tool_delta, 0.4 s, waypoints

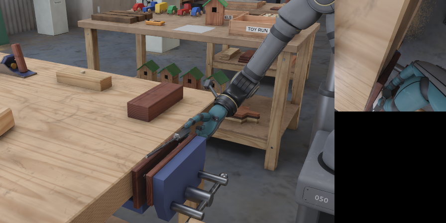R 51 403 800, -78 -14 -61, -7 99 -13, 6, tips 13 27 104, 13 53 105, 6 38 53. Camera 1288, 0 40 92, 100 0 0

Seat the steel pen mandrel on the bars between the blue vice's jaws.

R501523497496500499494t502514495i502486495m500500500
